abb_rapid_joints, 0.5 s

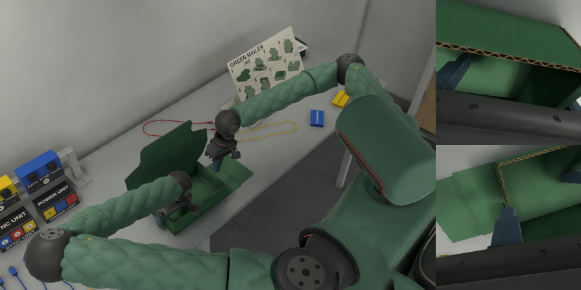R joints 80 44 -93 120 79 -73 78, 649 -78 105, 5 21 -98, 3 98 21, 0. L joints 93 40 -120 120 63 -65 86, 660 134 18, 23 2 -97, 4 100 3, 109. Torso joints 685. Base. Camera -109 674 1296, 50 -50 -71, -71 -70 0
T_ROB_R: MoveAbsJ [80.2,44.4,-92.9,120.0,78.6,-72.7,78.0], vmax, fine, tool0;
T_ROB_R: g_MoveTo 0.0;
T_ROB_L: MoveAbsJ [93.4,40.4,-119.6,120.0,62.6,-65.4,85.8], vmax, fine, tool0;
T_ROB_L: g_MoveTo 109.1;
Set_torso [684.8];
Set_base [0.0,0.0,0.0];

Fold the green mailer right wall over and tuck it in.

T_ROB_R: MoveAbsJ [82.7,52.2,-95.3,118.9,81.1,-79.2,69.3], vmax, fine, tool0;
T_ROB_R: g_MoveTo 0.5;
T_ROB_L: MoveAbsJ [93.2,39.3,-120.2,119.4,62.1,-66.7,86.4], vmax, fine, tool0;
T_ROB_L: g_MoveTo 110.0;
Set_base [0.0,-0.1,0.0];
